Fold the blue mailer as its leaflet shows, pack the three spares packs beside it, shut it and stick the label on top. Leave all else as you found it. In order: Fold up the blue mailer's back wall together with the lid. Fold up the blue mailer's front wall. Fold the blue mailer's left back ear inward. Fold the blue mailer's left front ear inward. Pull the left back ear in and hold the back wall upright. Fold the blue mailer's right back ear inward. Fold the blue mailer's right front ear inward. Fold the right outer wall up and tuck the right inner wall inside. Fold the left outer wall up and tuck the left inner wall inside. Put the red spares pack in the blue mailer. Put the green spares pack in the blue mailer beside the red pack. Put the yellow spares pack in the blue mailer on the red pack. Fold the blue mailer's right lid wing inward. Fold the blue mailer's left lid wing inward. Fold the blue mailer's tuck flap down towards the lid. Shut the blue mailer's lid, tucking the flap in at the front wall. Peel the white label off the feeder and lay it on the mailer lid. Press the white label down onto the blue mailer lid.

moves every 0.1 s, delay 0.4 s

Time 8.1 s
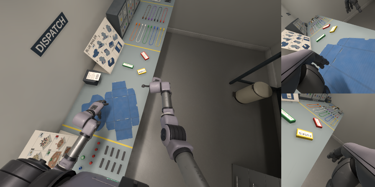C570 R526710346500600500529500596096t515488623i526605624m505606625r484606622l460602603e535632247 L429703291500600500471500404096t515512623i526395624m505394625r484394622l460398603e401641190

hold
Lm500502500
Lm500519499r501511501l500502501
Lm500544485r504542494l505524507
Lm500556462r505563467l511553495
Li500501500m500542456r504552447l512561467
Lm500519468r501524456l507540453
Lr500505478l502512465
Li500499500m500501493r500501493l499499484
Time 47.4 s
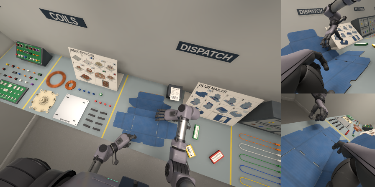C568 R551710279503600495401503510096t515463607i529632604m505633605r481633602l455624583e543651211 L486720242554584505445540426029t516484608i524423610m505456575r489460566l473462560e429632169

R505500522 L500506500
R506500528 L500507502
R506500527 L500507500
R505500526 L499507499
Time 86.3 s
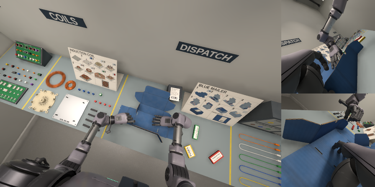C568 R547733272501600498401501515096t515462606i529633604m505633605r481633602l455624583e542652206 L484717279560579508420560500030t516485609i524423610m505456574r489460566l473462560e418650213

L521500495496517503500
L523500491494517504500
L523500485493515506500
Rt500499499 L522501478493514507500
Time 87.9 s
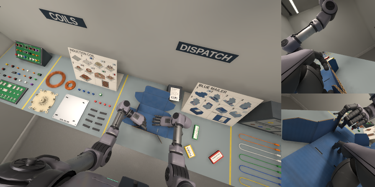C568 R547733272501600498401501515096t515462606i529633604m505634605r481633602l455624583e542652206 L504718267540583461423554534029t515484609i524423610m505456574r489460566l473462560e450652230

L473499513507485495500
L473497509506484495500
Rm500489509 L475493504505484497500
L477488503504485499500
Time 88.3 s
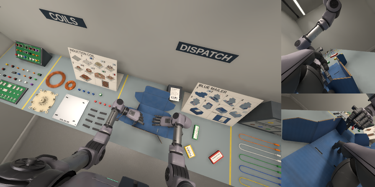C568 R547733272501600498401501515096t515462606i529633604m505634605r481633602l455624583e542652206 L496717278553582478422557525029t516484609i524423610m505456574r489460566l473462560e438653230

L475481508506490502500
L472476517510495505500
L470473523512498507500
L469473523512500507500
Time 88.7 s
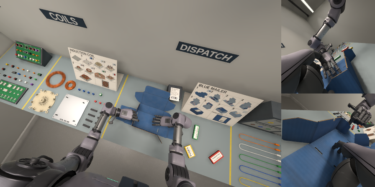C568 R547733272501600498401501515096t515462606i529633604m505634605r481633602l455624583e542652206 L488714281559581495420559513030t516484609i524423610m505456574r489460566l473462560e424652221

L469473523512500507500
L471475521511499507500
L481484513507500505500
hold
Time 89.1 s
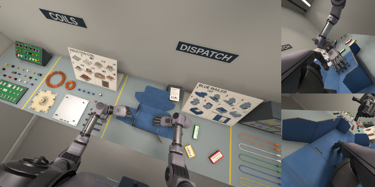C568 R547733272501600498401501515096t515462606i529633604m505634605r481633602l455624583e542652206 L476703291551585511415549518030t516484609i524423610m505456574r489460566l473462560e411648219

L498500499500500500500
hold
hold
Lt500501503i500497505m500500504
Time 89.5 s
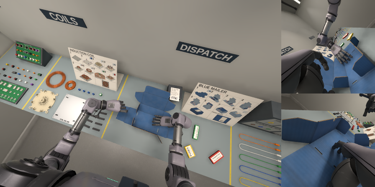C568 R547733272501600498401501515096t515462606i529633604m505634605r481633602l455624583e542652206 L469696297545587520412541523030t516484609i524423610m505456574r489460566l473462560e402645221

Lt500508511i501488513m500498521
Lt500518515i502478515m500477542
Lt500525510i502479509m500445545
Li501485501m500446529
Lm500463510
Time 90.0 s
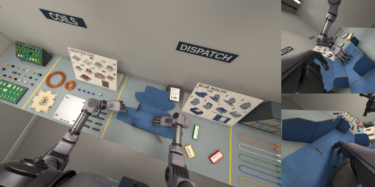C568 R547733272501600498401501515096t515462606i529633604m505633605r481633602l455624583e542652206 L468696297545587520412541522031t515485611i524421613m505457576r489460566l473462560e402645221

Lm500482500
Lt500502500i500499500
hold
hold
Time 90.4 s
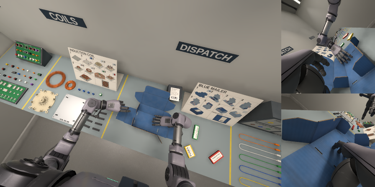C568 R547733272501600498401501515096t515462606i529633604m505633605r481633602l455624583e542652206 L468696297546587520412541522094t515510623i526396625m505406626r489460566l473462560e402645221

hold
hold
L500501500499500501500t500496501i500502501m500501500
L507501503496500504500t500491501i499507501m500504500
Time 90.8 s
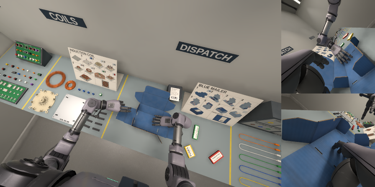C568 R547733272501600498401501515096t515462606i529633604m505633605r481633602l455624583e542652206 L468696297546587520412541522096t515512623i526394624m505394625r489460566l473462560e402645221

L515502506492501507500t500489501i499511501m500507500
L519503508490502509500t500488500i499512500m500510500
L519503508489502509500t500489500i499510500m500511500
L519502508489501510500t500489500i499510500m500511500
L519502508489501510500t500489500i499510500m500511500
L520502508489502509500t500489500i499511500m500511500
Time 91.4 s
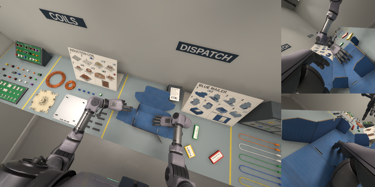C568 R547733272501600498401501515096t515462606i529633604m505633605r481633602l455624583e542652206 L473696299540591513409537520086t515503624i525404626m505399625r489460566l473462560e414649225

L520503508490502509500t500490500i499511500m500511500
L519504507491502509500t500496500i500505500m500511500
L518505506491502509500t500497500i500504500m500505500
L514509503493501507500t500498500m500504500
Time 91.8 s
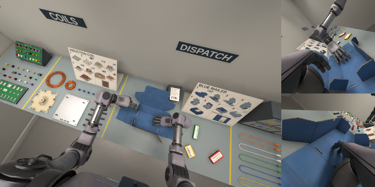C568 R547733272501600498401501515096t515462606i529633604m505633605r481633602l455624583e542652206 L482698302528596497405528517059t515489624i524417625m505413625r489460566l473462560e432652234

L511514500495500505500t500494499i500505499m500502499r500500499l500500499
L507520496t500501500i500501500m500501500r500501500l500500499
L504523494499500501500t500499500i500501500m500501500r500501500
Rm500490509 L502524493t500501501i500498501r500500501l500500501
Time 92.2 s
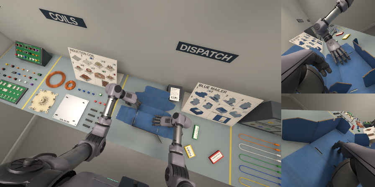C568 R547733272501600498401501515096t515462606i529633604m505633605r481633602l455624583e542652206 L490699305515597483403518517043t515483624i523425626m505424625r489460566l473462560e446651243

L501523494i500499500r500499500l500500501
L501521494
L500520494
L499512496
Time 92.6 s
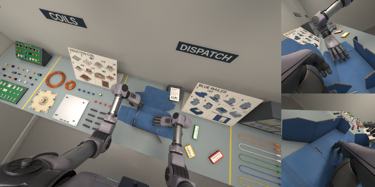C568 R547733272501600498401501515096t515462606i529633604m505633605r481633602l455624583e542652206 L493708304512597479403516516039t515481624i523427625m505426625r489461566l473462559e450650244

hold
hold
L497501499t500498500i500502500m500501500
Lt500494500i500505500m500505500
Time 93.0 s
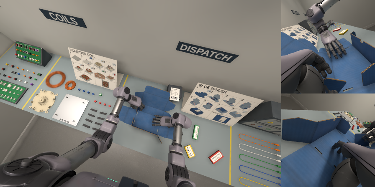C568 R547733272501600498401501515096t515462606i529633604m505634605r481633602l455624583e542652206 L495717302512597479403516516039t515480625i523426625m505426625r489460566l473462560e451650244

hold
Lt500495500i500505500m500505500
Lt500495500i500505500m500505500
Rt500499500 Lt500495500i500505500
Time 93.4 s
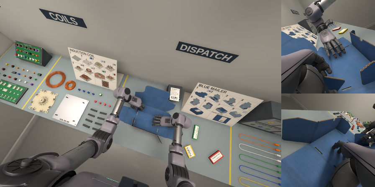C568 R547733272501600498401501515096t515462606i529633604m505634605r481633602l455624583e542652206 L495717302512597479403516516036t515478625i523428625m505427625r489460566l473462560e451650244

Lt499495500i500505500m500505500
Lt499495500i500505500m500505500
Rt500499499 Lt500495500i500505500m500505500
Rm500489509 Lt500495500i500505500m500505500
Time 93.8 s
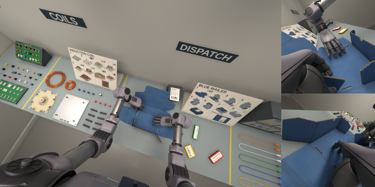C568 R547733272501600498401501515096t515462606i529633604m505634605r481633602l455624583e542652206 L495717302512597479403516516023t516472625i522434625m505434625r489460566l473462560e451650244

Lt500495500i500505500m500505500
Rt500499499 Lt500495500i499505500m500505500
Lt500494500i499506500m500505500
Lt500494500i499506500m500505500
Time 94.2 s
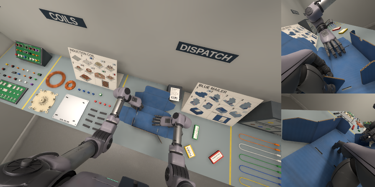C568 R547733272501600498401501515096t515462607i529633604m505634605r481633602l455624583e542652206 L495717302512597479403516516011t515466625i522440625m505440625r489460566l473462560e451650244

Lt500497499i500502499m500501499
Lt502486494i500506497m500507496r500500499l500500498
Lt503474487i499511494m500512493r500500497
Lt505467483i499516493m500516491l500500497
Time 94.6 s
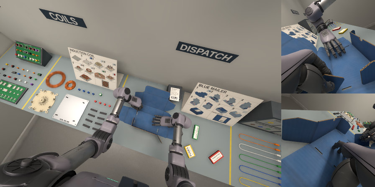C568 R547733272501600498401501515096t515462606i529633604m505633605r481633602l455624582e542652206 L495717302512597479403516516001t515461626i521446626m505445626r489460566l473462560e451650244

Lt505469484r500500497
Li499516493m500516491r500500497l500500498
Ll500500498
L498499500r500500497l500500498
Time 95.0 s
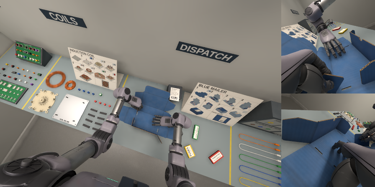C568 R547733272501600498401501515096t515462606i529633604m505633605r481633602l455624582e542652206 L495717302512597479403516516000t514458624i521447625m505445625r489460563l473462557e451650244

hold
Lr500499497l500499498
hold
hold
L496499497504500499500r500499498l500499498
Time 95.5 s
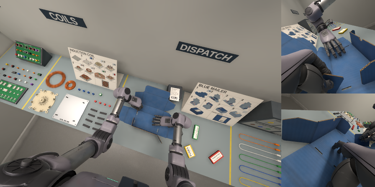C568 R547733272501600498401501515096t515462606i529633604m505633605r481633602l455624582e542652206 L495717302512597479403516516000t514458624i521447625m505445625r488459559l473462554e451650245

L496499494508500497500
L495499492509500497500
L495499492509500497500
L495500492509500497500r500499500l500499499
L496500492508500497500
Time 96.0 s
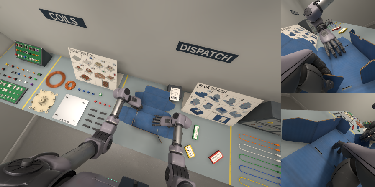C568 R547733272501600498401501515096t515462606i529633604m505633605r481633602l455624582e542652206 L494717301515598486403517517000t514458624i521447625m505445625r488458556l472461552e450651241

L496501492508500497500
R498511493496501492500 L495501492508500497500
R500499489497504496500 L495501492508500497500
R502485484497507500500 L496501493507500498500
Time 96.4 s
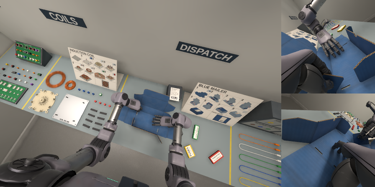C568 R547733272501600498401501515096t515462606i529633604m505634605r481633602l455624582e542652206 L494718299518598497404519520000t514459624i521447625m505445625r488457556l472460551e448652233

R503473479499506504500m500492505 L498501494506500498500
R500467479501503507500t499500500m500504496 L499502496506500498500
R496466476501501508500t499500500m500509493 L498504495507500497500
R494465475501500508500t500501500m500509493 L498505493509500497500t507470484
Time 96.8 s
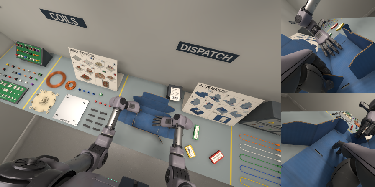C568 R547730268498600496402499520096t515462606i529633604m505625613r481633602l455624582e543653201 L493718296522597509404520522000t514458624i521447625m505445625r488457556l472460551e446653226

R493463476501500507500t501500500 L498505492511499496500
R493466479501500505500m500502498 L498505492511499496500
R495478487501499503500t500499499 L497506493511500496500
R498492495500499502500 L498507494511500496500
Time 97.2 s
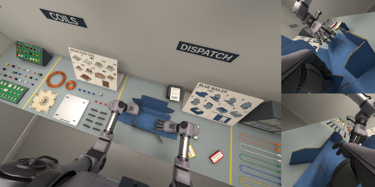C568 R546715258487599498404488523096t515462607i529633604m505631607r481633602l455625582e546653185 L492719295526595519405521524000t514458624i521447625m505445625r488457556l472460551e444653220

L498507495509500497500
L499506496506500498500
L500505499t506471485i499516492m500516490
L500505500
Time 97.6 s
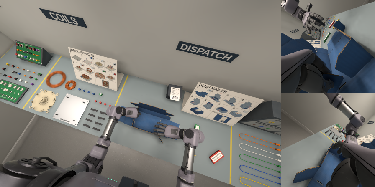C569 R544705251482598500404483523096t515463607i529633604m505633605r481633602l455625582e546651176 L492720291532589534407523528000t515458624i521447625m505445625r488457556l472460551e440652212

L500506501
L500506502
hold
hold
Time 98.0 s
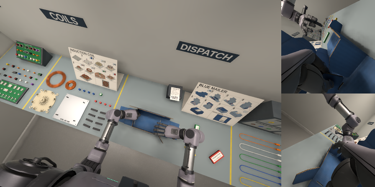C569 R544705251482598499404482523096t515463607i529633604m505633605r481633602l455625582e547651176 L492721290533586539407523529000t515458624i521447625m505445624r488457556l472460551e439651210

hold
hold
hold
R500500502
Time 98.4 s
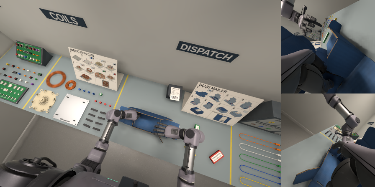C569 R544705251482598499404482523096t515463607i529633604m505633605r481633602l455625582e547651176 L491722290533586539407523529000t515458623i521446625m505445624r488457556l472460551e439651210

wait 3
R504495511500499500500
R508491522500498500500
R510489528500498500500
R509491526500498500500
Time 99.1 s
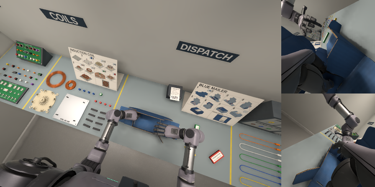C569 R544705251482598499404482523096t515463607i529633604m505633605r481633602l455625582e547651176 L491722290533586539407523529000t515458623i521446625m505445624r488457556l472460551e439651210

R508494526
R508497528l500501498
R508501526l500501499
R507504524l500501498
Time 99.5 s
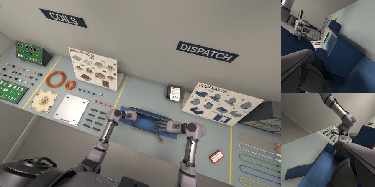C569 R547702261482598499404482520096t515463607i529633604m505633605r481633602l455625582e550652186 L491722290533586539407523529000t515458623i521446625m505445624r488457556l472460551e439651210

R506506521l500501499 Li499518492m500516492
R506507519l500501498
R506508518
R505507517l500502497 L500504500
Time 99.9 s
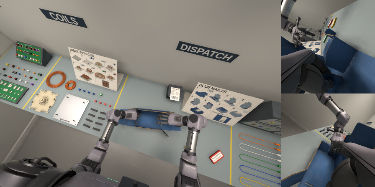C568 R551703275482598498404482519096t515463607i529633604m505633605r481633602l455624583e553652199 L491723292533586539407523529000t515458623i521446625m505445624r488457556l472460551e439652211

R503504510l500501498
hold
Rl500502497
R499499496l499503495
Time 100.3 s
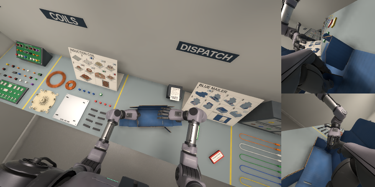C568 R553705281482598499404482519096t515463607i529633604m505633605r481633602l455624583e555651208 L491723292533586539407523529000t515458623i521446625m505446624r488457556l472460551e439652211

R495493481l499504494
R492487466499501500500
R499489464495505501500l500501498
R509494472492510501500
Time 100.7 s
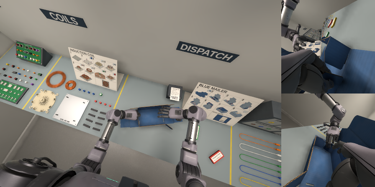C568 R553706282482598499403482519096t515463607i529633604m505633605r481633602l455624583e555651208 L491723292533586539407523529000t515458623i521446625m505446624r488457556l472460551e439652211

R517498479489513501500l500500501
R519501482488514501500
R520501483488514501500
R519500484488514501500 Lt506472486i499518491
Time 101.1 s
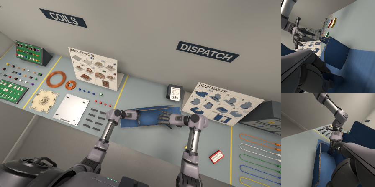C569 R554701266481598493406484531096t515463607i529633604m505633605r481633602l455624583e556652192 L492722290533586539407523529000t515458623i521446625m505446624r488457556l472460551e439651210

R516500487488514501500
R514500490488514501500
R512499492488514501500
R511498494488514501500
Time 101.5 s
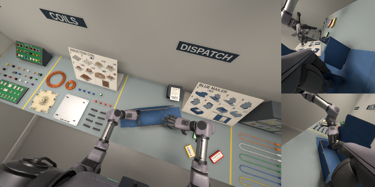C568 R561701260477596481414489549096t515463607i529633604m505633605r481633602l455625582e566650186 L491723292533586539407523529000t515458623i521446625m505446624r488457556l472460551e439652211

R509498495489514501500
R509498496488514501500
R509497497488514501500
R509497498488514501500
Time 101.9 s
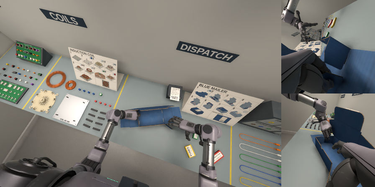C568 R566701256471591470426498567096t515463607i529633604m505633605r481633602l455625582e572648182 L491723292533586539407523529000t515458623i521446625m505446624r488457556l472460551e439652211

R508498496489514501500
R508498496489514501500
R509497496488514501500
R509497496488514501500
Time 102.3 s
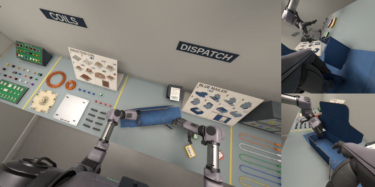C568 R570699255462584461442511580096t515463607i529633604m505633605r481633602l455625582e577646180 L492723292533586539407523529000t515458623i521446625m505446624r488457556l472460551e439652211

R508498496489514501500
R508498496489514500500
R509498497488514501500
R509498497489513501500
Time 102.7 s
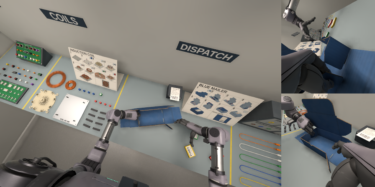C568 R573698253452576456459525588096t515463607i529633604m505633605r481633602l455625582e581644178 L492723292533586539407523529000t515458623i521446625m505446624r488457556l472460551e439652211

R505498498493508500500
R501499499
hold
hold
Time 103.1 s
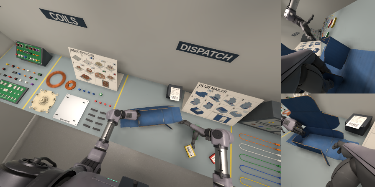C569 R576696250442568455478540589096t515463607i529633604m505633605r481633602l455625582e584641174 L492722290533586539407523529000t515458623i521446625m505446624r488457556l472460551e439651210

hold
hold
R500500499
hold
R499500499
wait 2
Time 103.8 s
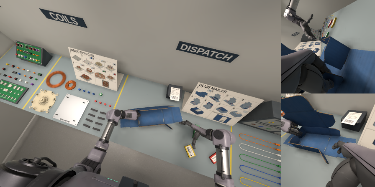C568 R577696251442567455479542589096t515463607i529633604m505633605r481633602l455625582e585642175 L491723292533586539407523529000t515458623i521446625m505446624r488457556l472460551e439652211

Li498519490m500515492
Rt500500501i500498502m500499501
Rt500505505i499493508m500485506r501491505l500499502
Rt500513511i498486514m500441505r504454512l504484515
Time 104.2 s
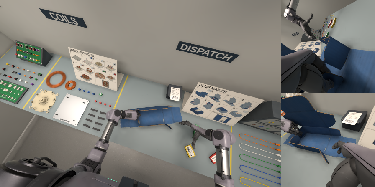C568 R576696251442567455479542589096t515463607i529633604m505633605r481633602l455625582e585642175 L491723292533586539407523529000t515458624i521446625m505446624r488457556l472460551e439652211

Rt500521514i498480516m500419481r507418491l513441521
Rt500519511i498481512m500431463r506421462l517418493
Rt500513506i498484508m500466465r503454458l513433462
Rl506469458
Rm500498494r500498492
Rr500499494l500500494
